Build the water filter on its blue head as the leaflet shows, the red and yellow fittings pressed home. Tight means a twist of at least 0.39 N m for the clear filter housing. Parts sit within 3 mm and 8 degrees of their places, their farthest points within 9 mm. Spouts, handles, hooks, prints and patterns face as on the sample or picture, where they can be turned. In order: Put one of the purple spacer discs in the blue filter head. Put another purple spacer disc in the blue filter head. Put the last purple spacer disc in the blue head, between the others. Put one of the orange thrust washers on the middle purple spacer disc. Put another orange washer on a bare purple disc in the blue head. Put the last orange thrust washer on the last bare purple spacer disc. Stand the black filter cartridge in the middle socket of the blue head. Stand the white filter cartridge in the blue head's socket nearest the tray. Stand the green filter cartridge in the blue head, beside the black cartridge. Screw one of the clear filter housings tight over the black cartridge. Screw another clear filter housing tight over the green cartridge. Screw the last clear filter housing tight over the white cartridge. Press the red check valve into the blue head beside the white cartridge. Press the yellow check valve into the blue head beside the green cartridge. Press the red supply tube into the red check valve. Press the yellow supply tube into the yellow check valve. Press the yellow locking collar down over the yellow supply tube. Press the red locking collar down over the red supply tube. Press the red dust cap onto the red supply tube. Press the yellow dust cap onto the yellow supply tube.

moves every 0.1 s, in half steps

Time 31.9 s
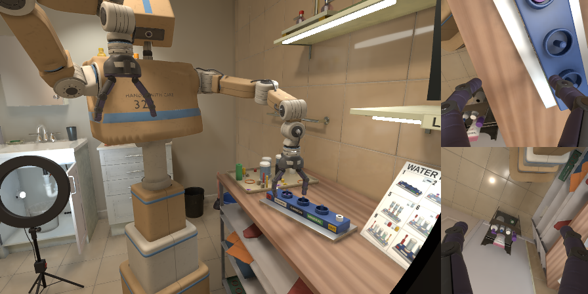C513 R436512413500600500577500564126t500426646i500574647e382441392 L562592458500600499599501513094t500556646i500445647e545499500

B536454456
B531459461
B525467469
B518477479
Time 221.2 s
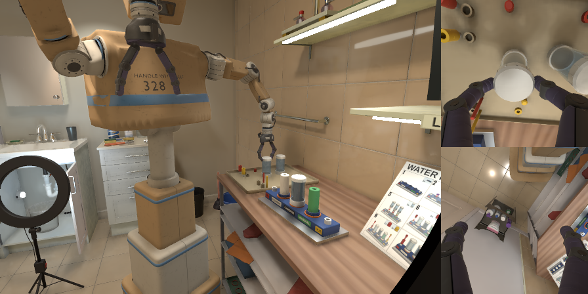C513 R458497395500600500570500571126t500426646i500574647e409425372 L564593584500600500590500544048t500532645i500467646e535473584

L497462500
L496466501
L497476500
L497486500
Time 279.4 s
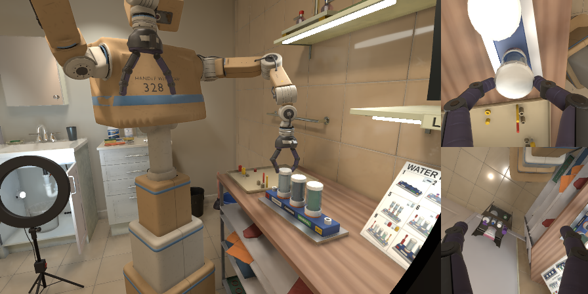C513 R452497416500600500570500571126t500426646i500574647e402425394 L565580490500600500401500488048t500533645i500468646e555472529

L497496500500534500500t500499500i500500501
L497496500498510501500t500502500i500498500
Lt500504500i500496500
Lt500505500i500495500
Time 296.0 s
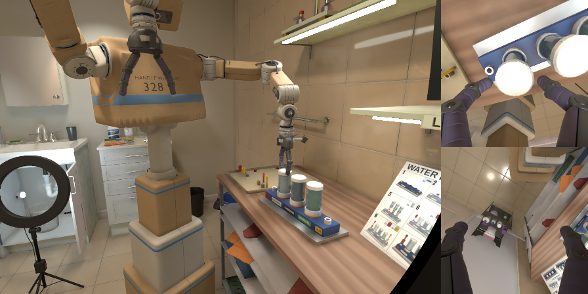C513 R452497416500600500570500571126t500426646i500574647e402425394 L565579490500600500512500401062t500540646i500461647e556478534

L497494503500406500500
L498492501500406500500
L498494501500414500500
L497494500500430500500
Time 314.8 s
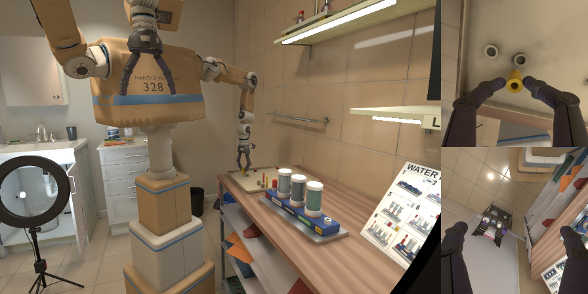C513 R452497416500600500570500571126t500426646i500574647e402425393 L530609585500600500559500419021t500519646i500481646e537483597

Lt500496500i500504500
Lt500496500i500504500
Lt500496499i500507498
Lt500484493i500524489
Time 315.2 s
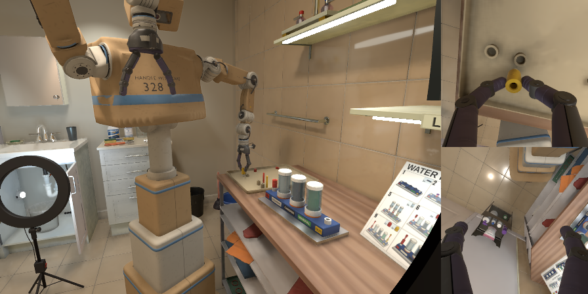C513 R452497416500600500570500571126t500426646i500574647e402425393 L530609585500600500559500419017t500517646i500483646e537483597

Lt500473485i500539476
Lt500470482i500542472
L497490500t500470483i500542473
L497480500
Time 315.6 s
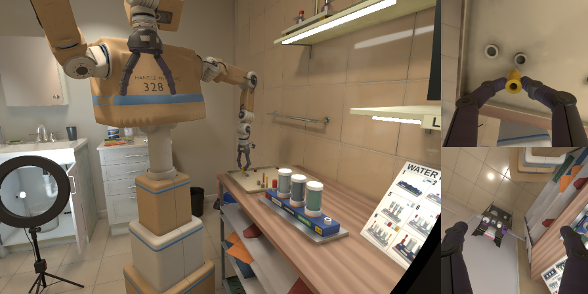C513 R452497416500600500570500571126t500426646i500574647e402425393 L531608586500600500559500419013t500514645i500484645e537483597

L497460500
L497436500
Re504500502 L497418500e471430534
L497414500
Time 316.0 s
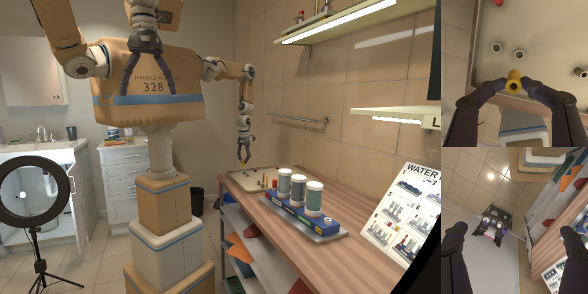C513 R452497416500600500570500571126t500426646i500574647e402425393 L531595585501600500559500419013t500514645i500484645e534473602

L496426498
L497446500
L497470500
L498486501
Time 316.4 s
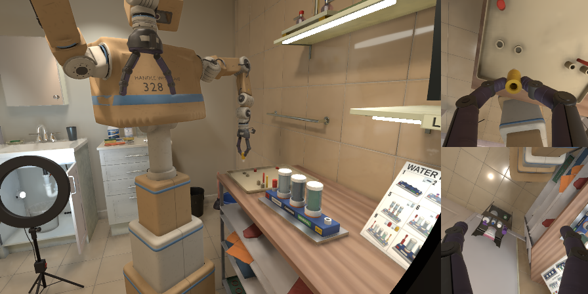C513 R452497416500600500570500571126t500426646i500574647e403425393 L530586585500600500559500419013t500514645i500484645e528463606

hold
hold
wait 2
L497496500
R497488500e503490500 L497486500e514484488
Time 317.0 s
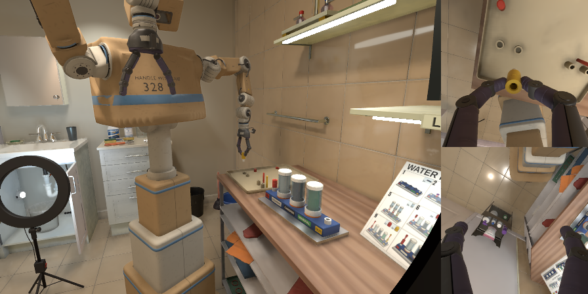C513 R452497416500600500570500571126t500426646i500574647e403425393 L531586585500600500559500419013t500514645i500484645e528463606

R497472500e503474500 L497470500e526466478
R497460500e503462500 L497460500e530454474
R494464500e503464500 L497464500e526460478
R494476500e503476500 L497476500e521474482
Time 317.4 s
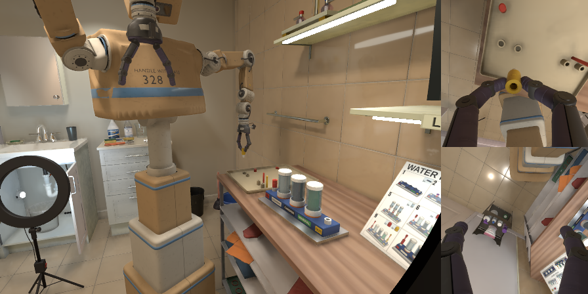C513 R452491416500600500570500571126t500426646i500574647e403419393 L531579586500600500559500419013t500514645i500484645e533455601

Le515486487
hold
L497496500
hold
hold
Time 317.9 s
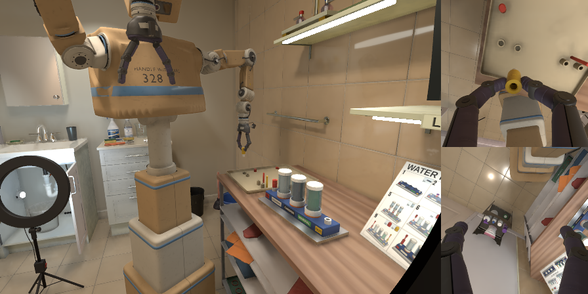C513 R452490416500600500570500571126t500426646i500574647e402418393 L531578585500600500559500419013t500514645i500484645e535453600

L496490501
L497486500
L497488500
hold
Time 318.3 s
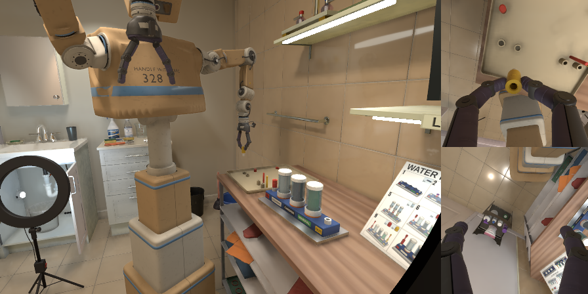C513 R452490416500600500570500571126t500426646i500574647e402418393 L531577585500600500559500419013t500514645i500484645e534452600

hold
hold
B502499496
B507494485
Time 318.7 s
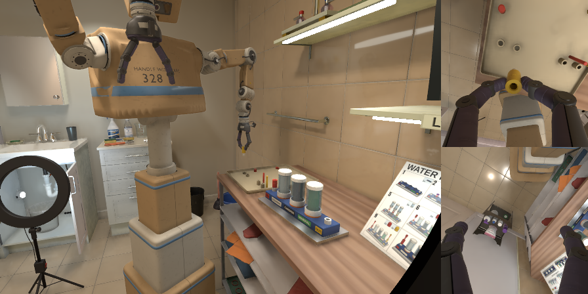C513 R451489416500600500571500571126t500426646i500574647e402418393 L531577585500600500558500419013t500514645i500484645e535452599

B514488470
B520481454
B526475441
B530471432
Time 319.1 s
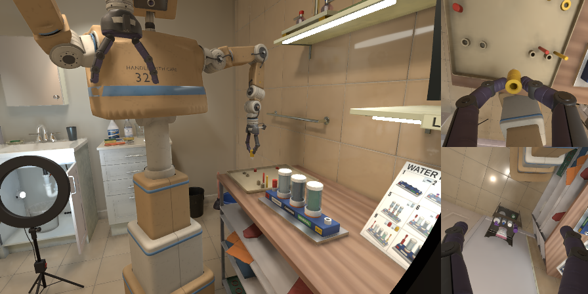C513 R439490402500600500580500560126t500426646i500574647e389418387 L542577558500600500547500412013t500514645i500484645e546452576

B533469426
B533469425
B530471430
B527475438
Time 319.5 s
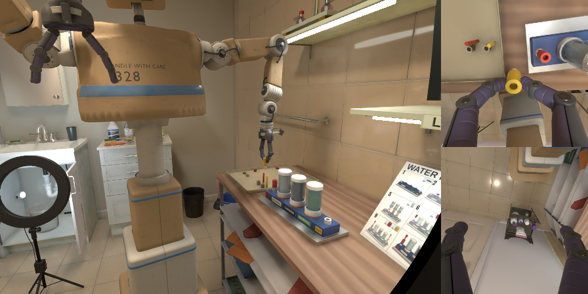C513 R419490384500600500590500543126t500426646i500574647e367418380 L551577516500600500528500404013t500514645i500484645e559452533

B523479449
R498496507 B517485463
B509492480
hold
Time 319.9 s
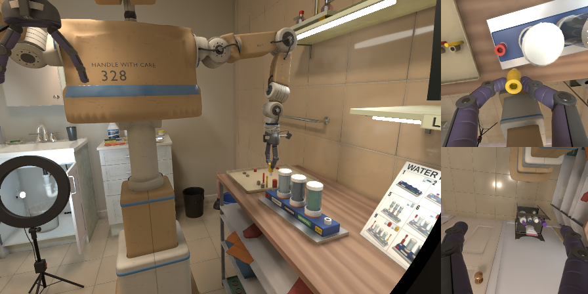C513 R408490378500600500594500534126t500426646i500574647e355418379 L552576497500600500519500402013t500514645i500484645e562452509

hold
hold
hold
L496496495
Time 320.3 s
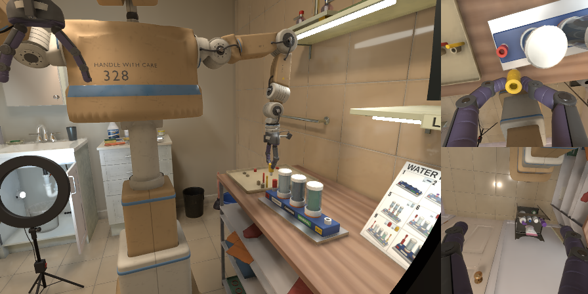C513 R409489379500600500594500535126t500426646i500574647e355418379 L553577498500600500519500402013t500514645i500484645e562452509

hold
hold
hold
hold
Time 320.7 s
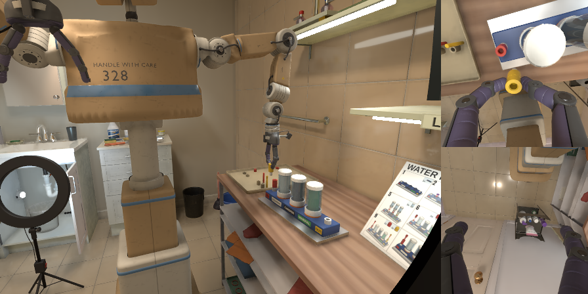C513 R409489379500600500594500535126t500426646i500574647e355418379 L553577498500600500519500402013t500514645i500484645e562452509

hold
L497484500500502500500
L498466494500504500500
L500442479500512500500
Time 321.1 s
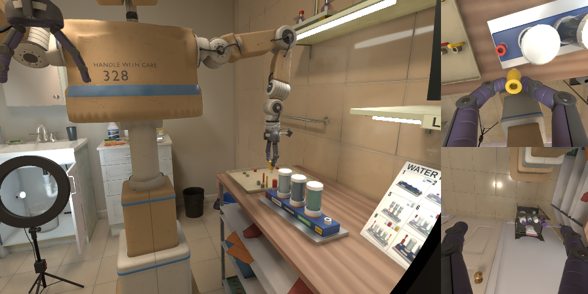C513 R409489379500600500594500535126t500426646i500574647e355418379 L553573497500600500517500401013t500514645i500484645e561449509

L503430460500520500500
L507440432500528500500
L510464406500536500500
L517490392500538500500
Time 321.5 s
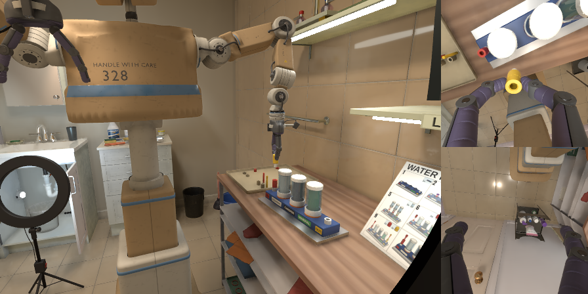C513 R409489379500600500594500535126t500426646i500574647e355418379 L555563482500600500496500400013t500514645i500484645e560442508

L521506388502540499500
L526516387502540499500
L527518388502540499500
L531516396500538494500
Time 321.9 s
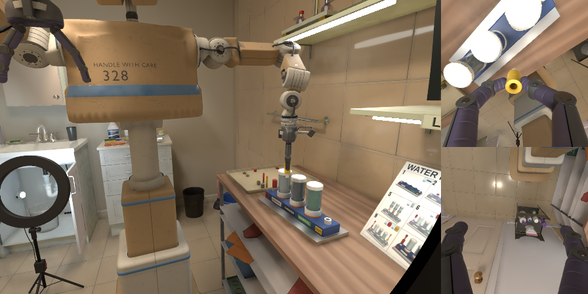C513 R409489379500600500594500535126t500426646i500574647e355418379 L561567459500600501468501405013t500514645i500484645e565464504

L536514402499538490500e498632446
L540514412501536483500e496596432
L542514421501534477500e498560428
L548516434502532472500e497538436
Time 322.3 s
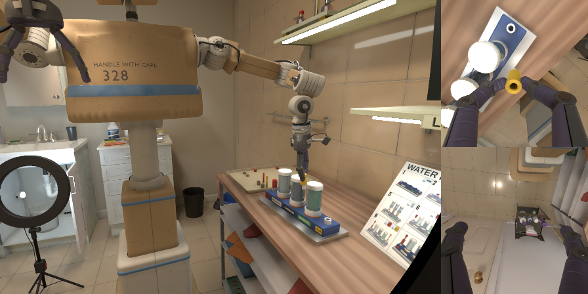C513 R409490378500600500594500535126t500426646i500574647e355418379 L569570441511599500447506416013t500514645i500484645e565484492

L556520448502530469500e498522449
L562532464504528468500e497516463
L565542480503526470500
L559550494503524482500
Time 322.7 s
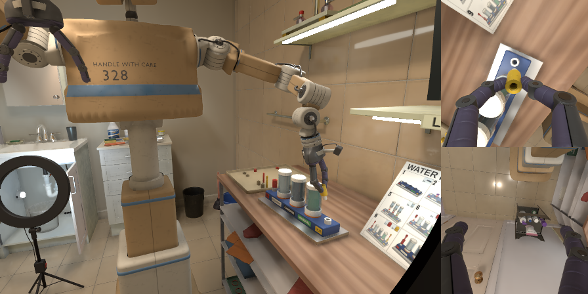C513 R409489379500600500594500535126t500426646i500574647e355417379 L583578434529596499434519428013t500514645i500484645e564488484

L545554506504518499500
L528546507506512516500
L518536505505508527500
L508528503504506531500
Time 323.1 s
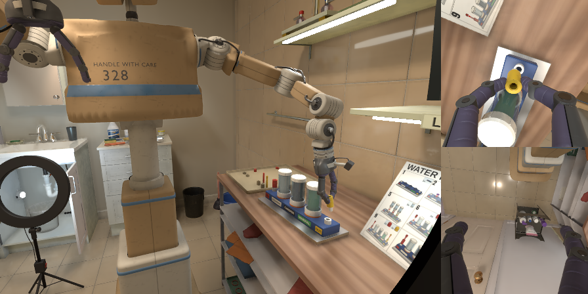C513 R409489379500600500594500535126t500426646i500574647e355417379 L588587434516599500426512434013t500514645i500484645e562492480

L503524503502504530500
L500516503501502523500e493504450
L500508503500500516500e497496457
L501500502e499494474
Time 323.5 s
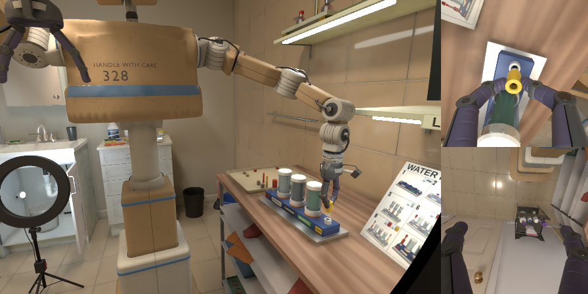C513 R409490378500600500594500535126t500426646i500574647e355418379 L588591434501600501424502435013t500514645i500484645e561493471

hold
hold
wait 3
L496494501
L494494502
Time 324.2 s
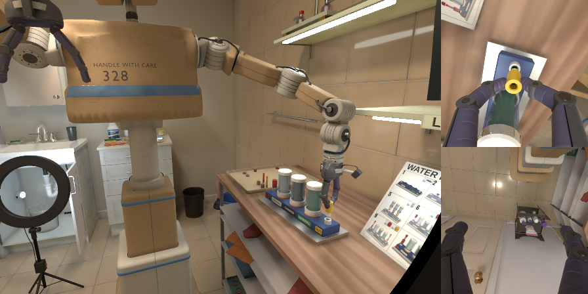C513 R409489379500600500594500535126t500426646i500574647e355418379 L588591434501600501424502435013t500514645i500484645e561492471

hold
hold
hold
L498502501
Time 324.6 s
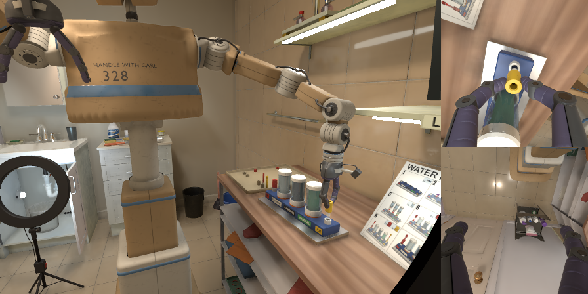C513 R409489379500600500594500535126t500426646i500574647e355418379 L588591434501600501424502435013t500514645i500484645e561492471

L498506501
L497512500
L496514501
L497514503
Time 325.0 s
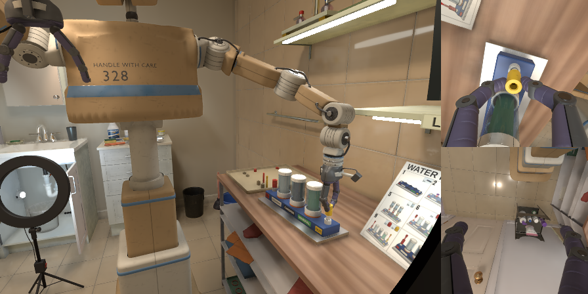C513 R409489379500600500594500535126t500426646i500574647e355418379 L588594434501600501424502435013t500514645i500484645e560494469

L497514503
L497512503
L496510501
hold
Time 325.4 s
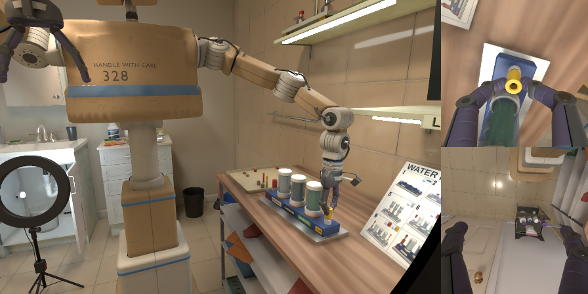C513 R409489379500600500594500535126t500426646i500574647e355418379 L588598434501600501424502435013t500514645i500484645e559495467

hold
hold
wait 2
L495502504
L495508504
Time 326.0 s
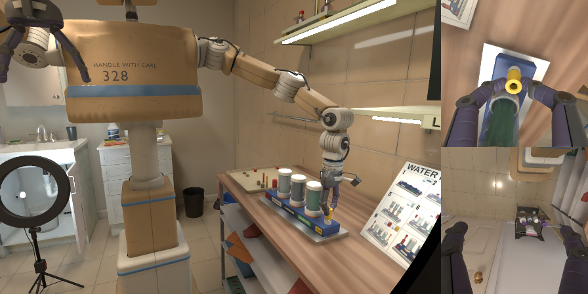C513 R409489379500600500594500535126t500426646i500574647e355418379 L588598434501600501424502435013t500514645i500484645e559495467

L495512504
L494518505
L493520504
L493524504
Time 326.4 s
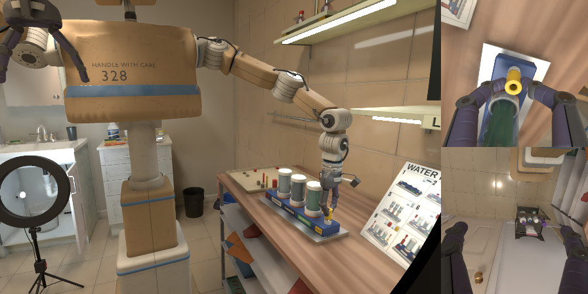C513 R408489379500600500594500535126t500426646i500574647e355418379 L588599434502600501424502435013t500514644i500484645e558496465

L494524505
hold
hold
L495516504
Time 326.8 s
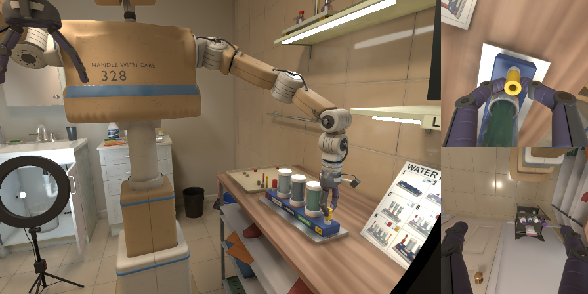C513 R408490378500600500594500535126t500426646i500574647e355418379 L588599434502600501424502435013t500513644i500484644e558496465

L497508505
L498502504e502494499
L498496504e504490499
hold
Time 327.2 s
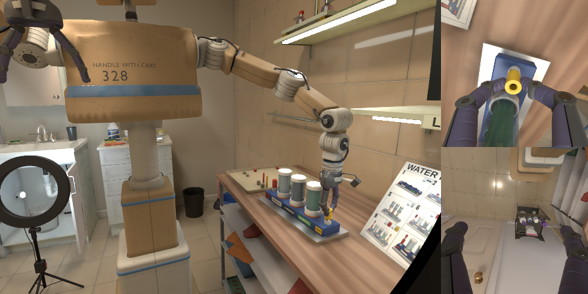C513 R409490378500600500594500535126t500426646i500574647e355418379 L588598434501600501424502435013t500514644i500484645e559494465

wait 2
L497498503
hold
L497496503
L497494503
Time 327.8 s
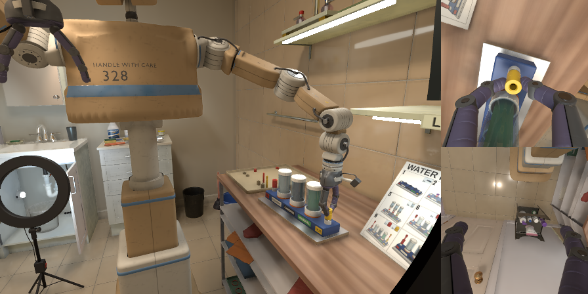C513 R409489379500600500594500535126t500426646i500574647e355418379 L588598434501600501424502435013t500514644i500484645e559494466

L497494503
L497494503
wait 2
Lt500484493i500523490
Lt500499500i500501500
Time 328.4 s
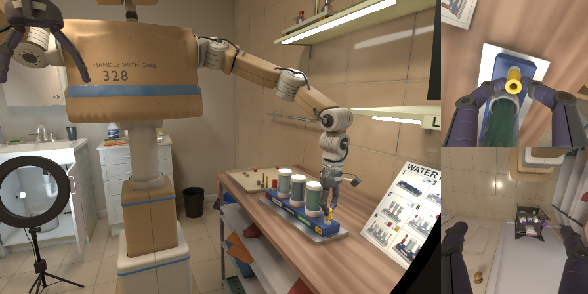C513 R409489379500600500594500535126t500426646i500574647e355418379 L588598434501600501424502435014t500515645i500484645e559494466

Lt500502500i500498500
Lt500504500i500496500
Lt500506500i500495500
Lt500507500i500494500
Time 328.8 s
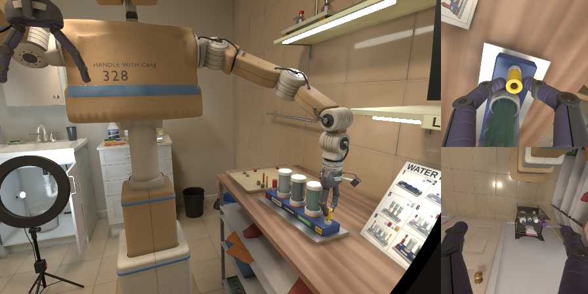C513 R409489379500600500594500535126t500426646i500574647e355418379 L588598434501600501424502435024t500520645i500479646e559494466

Li500496501
Lt500503501
hold
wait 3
L497490503501500492500
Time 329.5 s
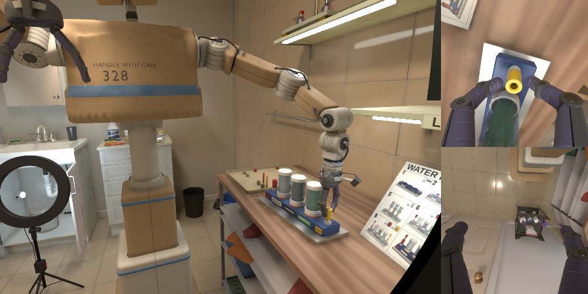C513 R409489379500600500594500535126t500426646i500574647e355418379 L588598434501600501424502435032t500525646i500476647e559494466

L495484504501500486500
L495478504500500482500
L497472503499500477500
L504458507499500474500
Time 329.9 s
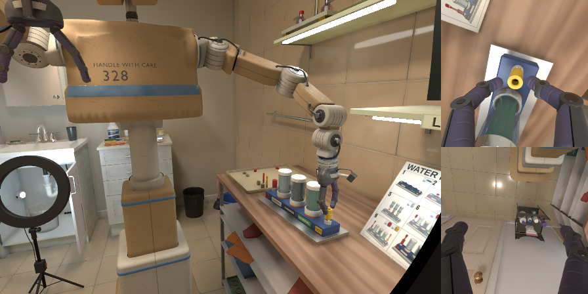C513 R409489379500600500594500535126t500426646i500574647e355418379 L588594435514599501425511435032t500525646i500476647e562491473

L516442515499500474500
L538436531498500480500
L559440549499500487500
L568458571
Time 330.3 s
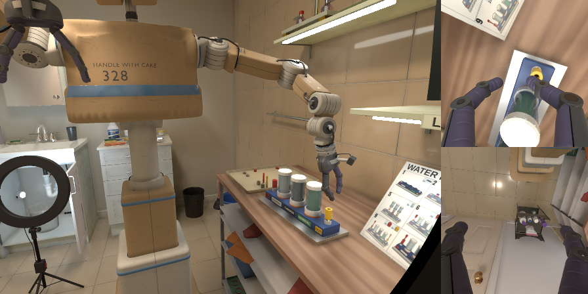C513 R409489378500600500594500535126t500426646i500574647e355418379 L596583440528596501427521435032t500525646i500476647e565483483

L560478586
L537490600
L513496606498500501500
L486498608498500507500
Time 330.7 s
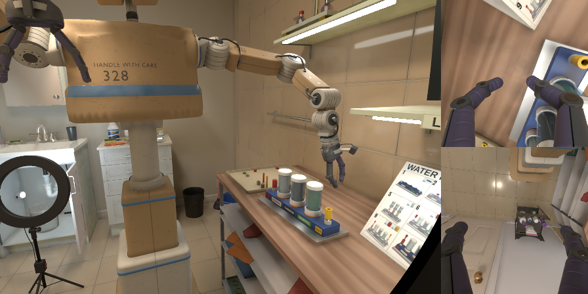C513 R409489379500600500594500535126t500426646i500574647e355418379 L605581459528596501427521435032t500525646i500476647e566476495

L466502604498500513500
L458506582499500517500
L464510559500500521500
L475514535500500527500
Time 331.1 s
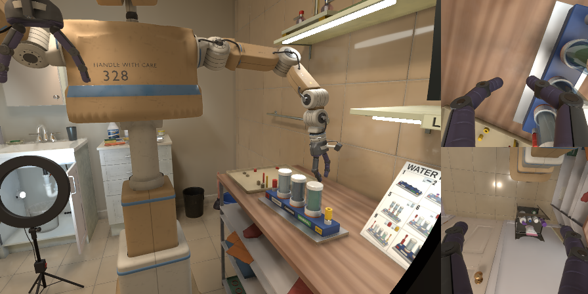C513 R409489379500600500594500535126t500426646i500574647e355418379 L598583476517599500425513435032t500525646i500476647e565470504

L487514519501500528500
L492512509500500524500
L497508503499500514500
L497502503500500506500
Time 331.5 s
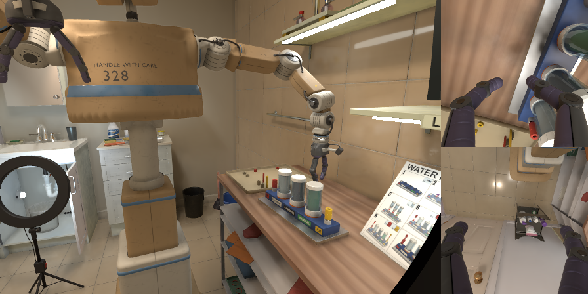C513 R409490378500600500594500535126t500426646i500574647e355418379 L597586479501600500424500435032t500525646i500476647e565474501

hold
L496496501
hold
B500500501
